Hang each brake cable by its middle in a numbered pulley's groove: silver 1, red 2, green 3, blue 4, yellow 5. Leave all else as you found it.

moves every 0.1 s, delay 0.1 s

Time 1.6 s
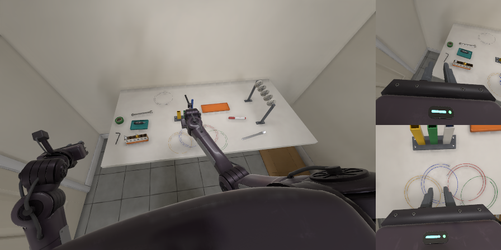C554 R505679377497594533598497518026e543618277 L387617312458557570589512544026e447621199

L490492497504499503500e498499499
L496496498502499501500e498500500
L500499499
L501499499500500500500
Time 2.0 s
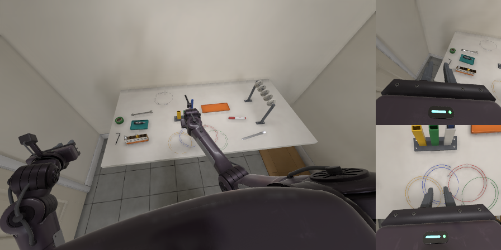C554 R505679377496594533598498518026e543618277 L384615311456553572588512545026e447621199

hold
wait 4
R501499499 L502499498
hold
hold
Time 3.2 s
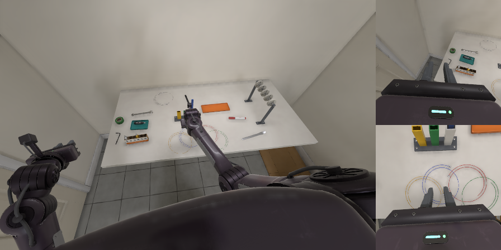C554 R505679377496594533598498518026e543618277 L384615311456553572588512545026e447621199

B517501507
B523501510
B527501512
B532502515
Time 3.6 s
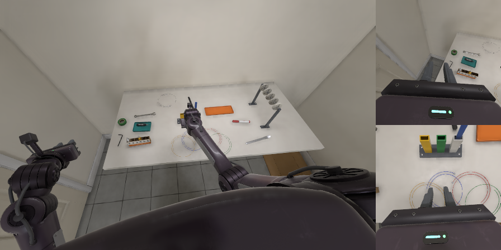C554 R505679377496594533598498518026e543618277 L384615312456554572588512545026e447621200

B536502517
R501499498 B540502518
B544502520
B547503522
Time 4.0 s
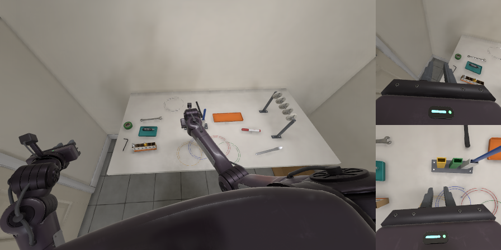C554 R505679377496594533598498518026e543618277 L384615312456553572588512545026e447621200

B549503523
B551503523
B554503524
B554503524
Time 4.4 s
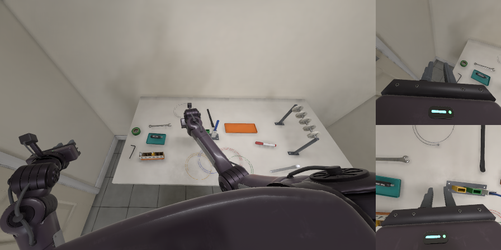C554 R505679377496594533598498518026e543618277 L384615311456554572588512545026e447621199

B554503525
B555503525
B554503525
B552503524
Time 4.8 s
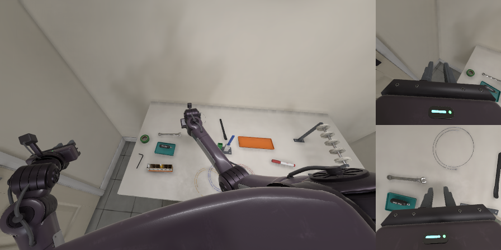C554 R505679377496594533598498518026e543618276 L385615311456554572588512545026e447621198

B551503523
B548502522
B545502521
B542502519
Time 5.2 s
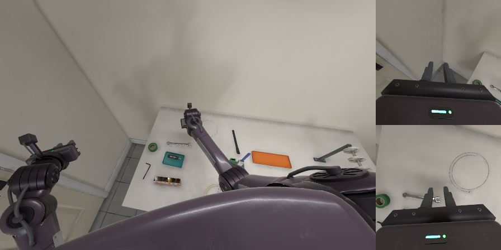C554 R505679376496594533598498518026e545618273 L385615311456554572588512545026e448621196

B538502517
B534502515
B529502514
B524501512
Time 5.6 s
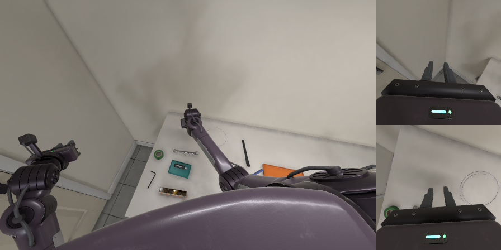C554 R505679376496594533598498518026e544618274 L385615311456554572588512545026e448620197

B519500509
B514500506
B508501503
hold
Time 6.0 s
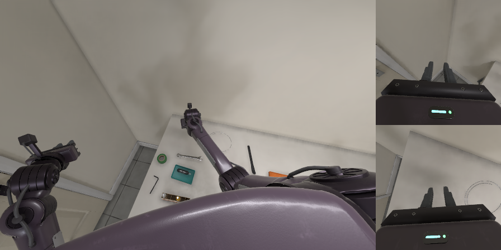C554 R505679376496594533598498518026e544618275 L385615311456554572588512545026e448620197

hold
hold
hold
hold
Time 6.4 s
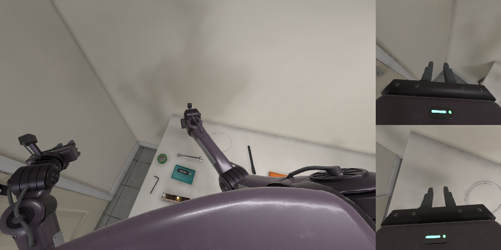C554 R505679377496594533598498518026e543618277 L385615311456553572588512545026e447621199

hold
hold
hold
hold
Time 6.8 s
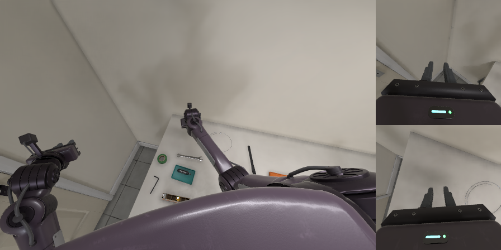C554 R505679377496594533598498518026e543618276 L385615311456554572588512545026e447621198

R513500496499502500500
R525502494497504500500
R537505492495506500500
R546505490493507500500
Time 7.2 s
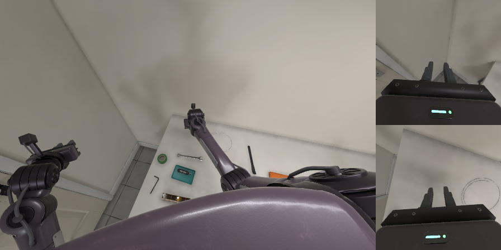C554 R514680375498596529599498512026e546619274 L385615311456554572588512545026e447621199

R553506488492508500500
R555506487493509500500
R556508487493509499500
R556509488493509499500
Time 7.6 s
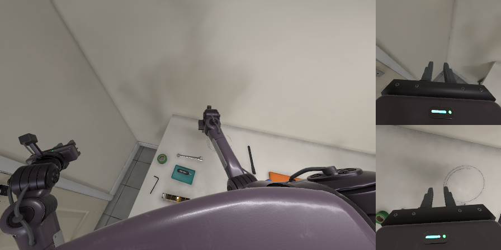C554 R538684370501598518600499499026e551621271 L384615311456554572588512545026e447621199

R555511489493510500500
R554512490493510501500
R553514492493511501500
R551516494494511502500
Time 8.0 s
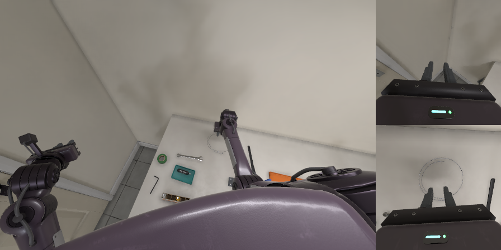C554 R562689366502600507599499484026e555621273 L384615311456554572588512545026e447621199

R545515494495509502500
R537511495496507501500
R526507496498505501500
R516504498499504501500
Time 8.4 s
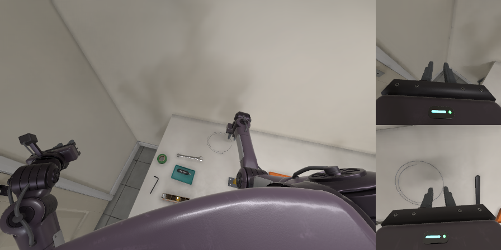C554 R578695364500600501596501473026e558619278 L384615311456554572588512545026e447621199

R507502498
hold
hold
hold
hold
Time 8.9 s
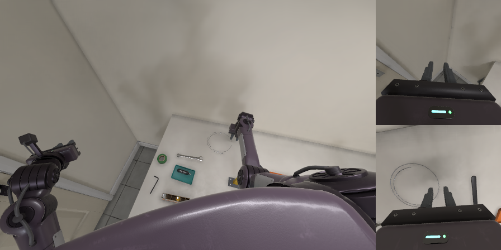C554 R580696364499600500596501471026e559618279 L384615311456554572588512545026e447621199

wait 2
R499508498500499499494
R499518496500498499500
R499524496500497500500
R499526496500497500500
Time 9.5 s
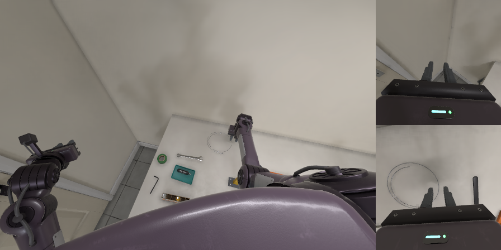C554 R580701363500600500596500473026e559618280 L384615311456554572588512545026e447621199

R499522497
R500515498
R500509499
R500506498
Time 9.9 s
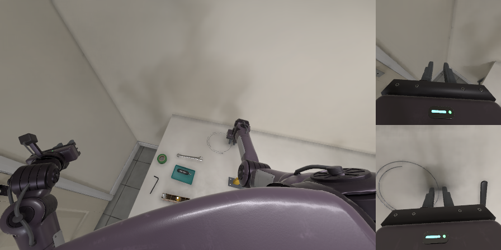C554 R579709363500600500597500475020e560617283 L384615311456554572588512545026e447621199

hold
R500505499
hold
hold
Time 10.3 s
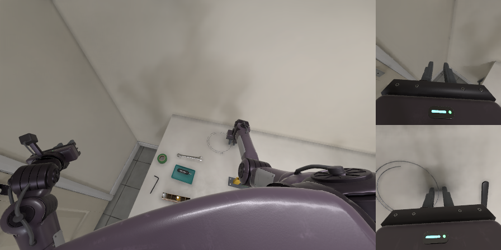C554 R580710364500600500597500475020e561616285 L384615312456553572588512545026e447621200

R500505499500499500480
R499504499
R499498499500498499500
R499491500501497499500
R498483501502497499500
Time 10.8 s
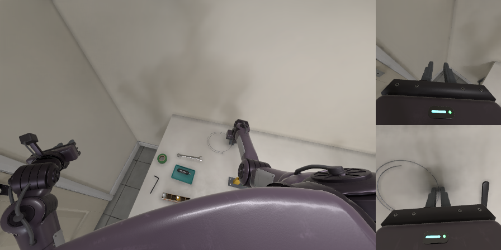C554 R579710363501600500597499477003e560617283 L384615312456554572588512545026e447621199

R497477500502496499500
R496473501502495498500
R495470502502494498500
R493466504503491498500
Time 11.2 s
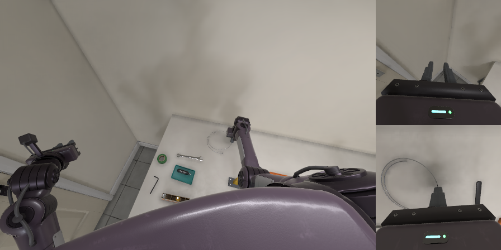C554 R578699364503600503599497484000e559620276 L384615311456553572588512545026e447621199

R492462507503488497500
R489461509503485496500
R488460510504482496500
R485458511504479495500
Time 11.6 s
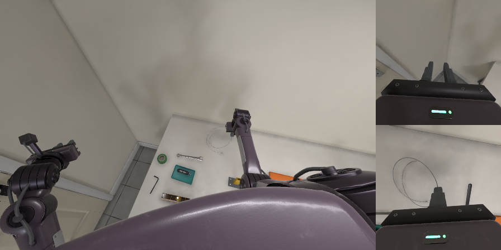C554 R573683367507599509600493504000e561621272 L384615311456554572588512545026e447621199

R483457513504477494500
R481457515504474493500
R479455517504472492500
R478455517504471491500
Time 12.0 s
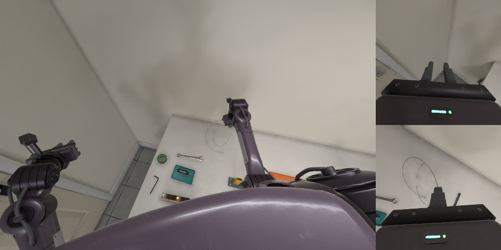C554 R567666373511598518593483534000e564620273 L384615311456554572588512545026e447621199

R477454516504470491500
R476454512503471492500
R475454509502472493500
R475457506502474493500
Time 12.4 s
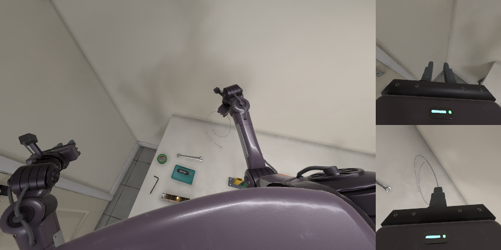C554 R555644380513595530561468572000e563618280 L384615311456554572588512545026e447621199

R476459504502476494500
R478463501502479496500
R481468499502483497500
R484475497501487498500
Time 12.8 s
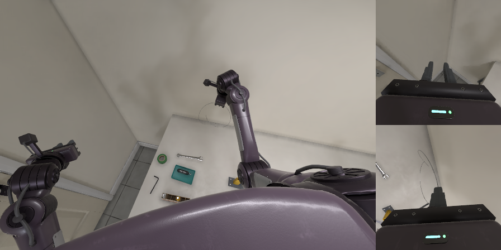C554 R546628382510593536533463587000e559616283 L384615311456554572588512545026e447621199

R487480497501489499500
R491486497501493500500
R495491497500496500500
R498496498500498500500
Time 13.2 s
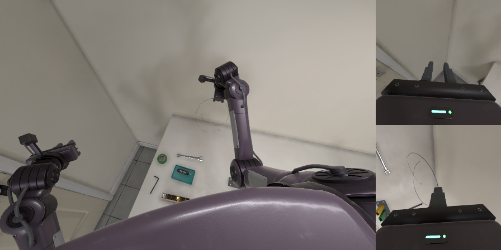C554 R540620381506592539517460590000e553616285 L385615311456554572588512545026e447621199

hold
hold
hold
hold
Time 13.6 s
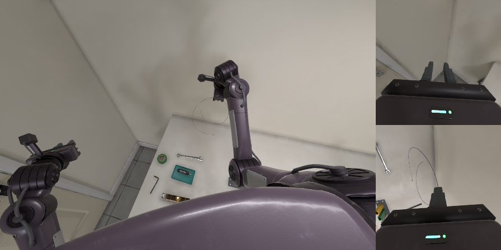C554 R539619381505592539516460590000e552615285 L384615311456554572588512545026e447621199

hold
hold
R501500498
hold
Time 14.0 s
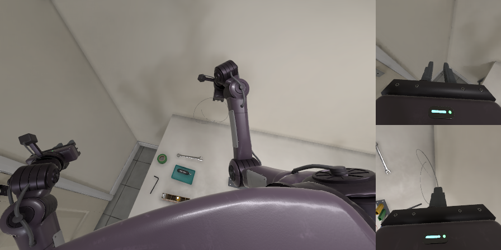C554 R539619381505592539516460590000e552615285 L384615311456554572588512545026e447621199

hold
hold
hold
hold
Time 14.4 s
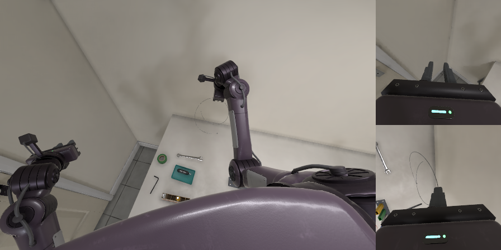C554 R539619381505592539516460590000e552616285 L384615311456554572588512545026e447621199

B499499500
B495496498
B489492495
B483488493
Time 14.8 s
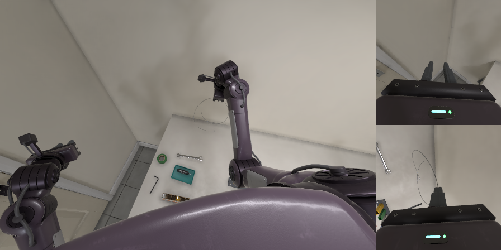C554 R539619381505592539516461591000e553615284 L385615311456554572588512545026e448621198

B477483491
B472478489
B467475486
B462472484
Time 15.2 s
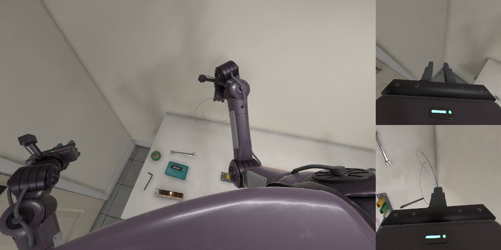C554 R540619380505592539516460590000e555616282 L385615311456554572588512545026e450620197

R501499500 B457469483
B454465482
B450463480
B448462479
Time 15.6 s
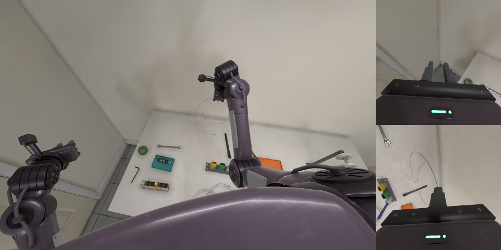C554 R540619380505592539516460591000e553615284 L385615311456554572588512545026e448620198

B445460478
B444459477
B443459477
L500499499 B443458477
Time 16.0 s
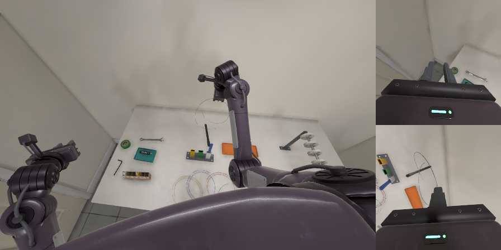C554 R539619381505592539516460590000e556615282 L385615311456554572588512545026e450621196

B444458477
B445459478
B446461479
B448462479
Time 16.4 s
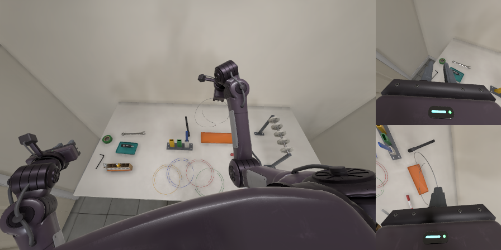C554 R539619381505592539516460590000e552615285 L384615311456553572588512545026e446621199

B452464480
B455467482
B459470483
B464473485
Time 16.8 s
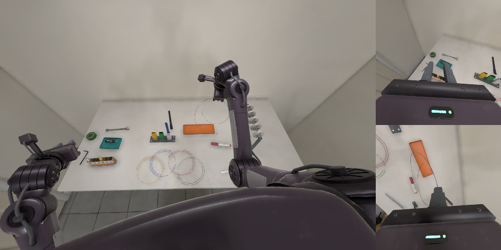C554 R539619381505592539516460590000e554615284 L384615312456553572588512545026e448621198

B469476487
B474481490
B479485492
B485489494
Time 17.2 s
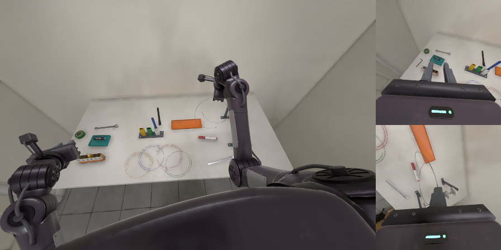C554 R539619381505592539516460590000e551615286 L384614312456553572588512545026e445621199

B491493496
hold
hold
hold
